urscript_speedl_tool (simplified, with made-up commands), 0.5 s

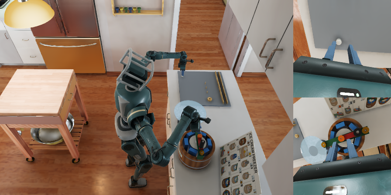R 324 1157 808, 42 91 8, -14 15 -98, 28. L 347 1436 1666, 10 99 -2, -17 0 -98, 36. Base. Camera 1507, 0 73 68, 100 0 0

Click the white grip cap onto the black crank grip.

right: speedl(in_tool([0.000, 0.000, 0.000, 0.00, 0.00, 0.00]), a=5)
right: rq_move(191)
left: speedl(in_tool([-0.006, -0.018, 0.020, 0.00, 0.01, -0.01]), a=5)
left: rq_move(173)
set_base([0.000, 0.000, 0.000])
